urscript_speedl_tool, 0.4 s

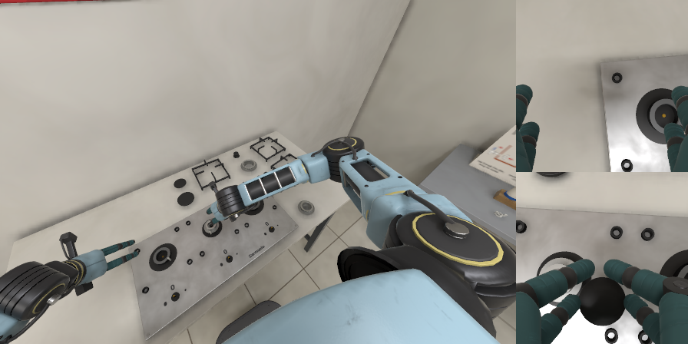R -135 575 330, -30 88 38, 78 0 63, 6, tips 19 -13 128, 19 9 127, -19 27 131, -19 -27 131. L -433 536 146, -24 87 44, 87 0 49, 112, tips 19 66 131, 19 -66 131, -19 -66 131, -19 66 131. Base. Camera 670, 0 74 67, 100 0 0

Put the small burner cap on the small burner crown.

speedl(in_tool([0.005, -0.095, 0.064, 0.09, -0.02, -0.15]), a=5) # right
rq_move(241) # right
set_thumb([0.000, 0.000, 0.000]) # right
set_index([0.000, 0.000, 0.000]) # right
set_middle([0.000, 0.000, 0.000]) # right
set_ring([0.000, 0.000, 0.000]) # right
speedl(in_tool([0.000, -0.002, 0.000, 0.00, 0.00, 0.00]), a=5) # left
rq_move(0) # left
set_thumb([0.000, 0.000, 0.000]) # left
set_index([0.000, 0.000, 0.000]) # left
set_middle([0.000, 0.000, 0.000]) # left
set_ring([0.000, 0.000, 0.000]) # left
set_base([0.000, 0.000, 0.000])
